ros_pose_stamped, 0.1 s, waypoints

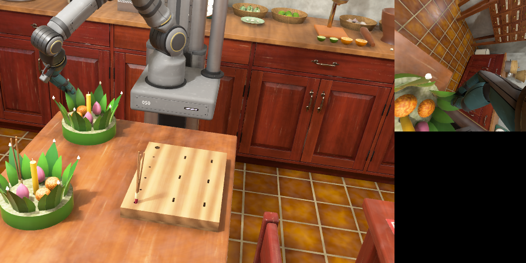R 316 -253 109, -30 52 -80, -53 -79 -31, 1, tips 12 30 105, 18 43 106, 3 44 105. Camera 1451 230 678, -87 -6 -49, -12 99 9
pose: {position: {x: 0.3155, y: -0.2532, z: 0.1087}, orientation: {x: -0.919, y: 0.235, z: 0.223, w: 0.225}}
gripper: {position: 0.0010}
thumb: {thumb_x: 0.0125, thumb_y: 0.0299, thumb_z: 0.1049}
index: {index_x: 0.0177, index_y: 0.0429, index_z: 0.1056}
middle: {middle_x: 0.0032, middle_y: 0.0442, middle_z: 0.1054}

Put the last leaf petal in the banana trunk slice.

pose: {position: {x: 0.3156, y: -0.2530, z: 0.1067}, orientation: {x: -0.919, y: 0.235, z: 0.222, w: 0.225}}
gripper: {position: 0.0005}
thumb: {thumb_x: 0.0124, thumb_y: 0.0332, thumb_z: 0.1045}
index: {index_x: 0.0179, index_y: 0.0441, index_z: 0.1050}
middle: {middle_x: 0.0032, middle_y: 0.0440, middle_z: 0.1054}
